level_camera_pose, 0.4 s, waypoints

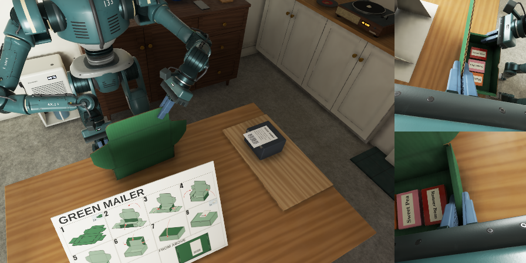R -307 818 611, 30 79 -54, -87 0 -49, 9. L -97 609 625, -53 76 -37, -48 8 87, 2. Base. Camera 1688, 3 74 67, 100 -4 0
R423705403530579446413500451009 L476652406447576463452508587002 B500500500

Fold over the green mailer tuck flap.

R423704403530579446412501452000 L474653410463566434458552575000
